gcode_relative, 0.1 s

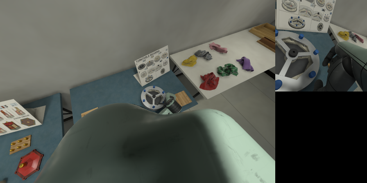R 234 -388 907, 0 -1 -100, 66 -75 1, 28, tips 22 24 129, 22 88 130, 8 53 86, -13 49 77. Base. Camera 87 -30 1678, 41 -22 -89, -47 -88 0

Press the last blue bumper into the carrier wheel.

G91 G1 X-1.8 Y4.2 Z8.1 A0.0 B0.0 C0.0 S26.4
